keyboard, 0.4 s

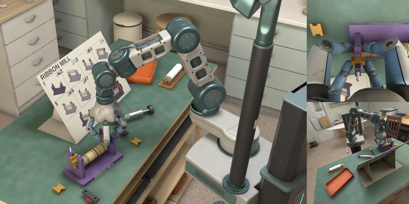R -147 998 1158, 0 100 0, -100 0 -10, 39, tips 0 -29 157, 29 0 157, 0 29 157, -28 0 157. Base. Camera 1090, 1 59 81, 100 -2 0

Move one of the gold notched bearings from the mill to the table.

> r30 x15 thumb 0 3 -1 index -3 0 -1 middle 0 -4 -1 ring 3 0 -1
